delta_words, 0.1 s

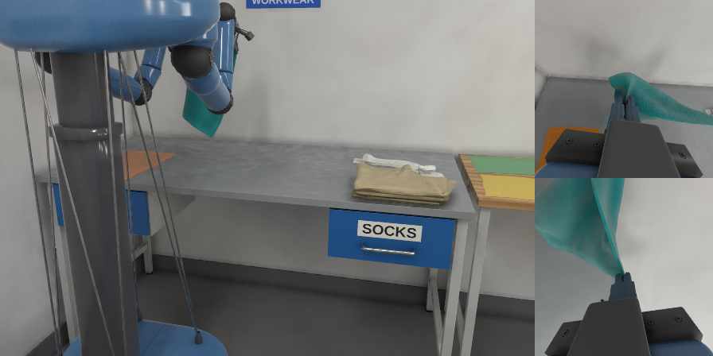R -131 86 2002, 10 60 79, 24 -79 57, 2. L -321 91 2084, 30 62 72, 92 0 -38, 7. Base. Camera 1319, 0 30 96, 100 0 0

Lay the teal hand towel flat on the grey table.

R left 3 down 1 away 3 tipaway 0 close 1 L left 3 down 1 away 3 tipaway 0 close 1 B494490496
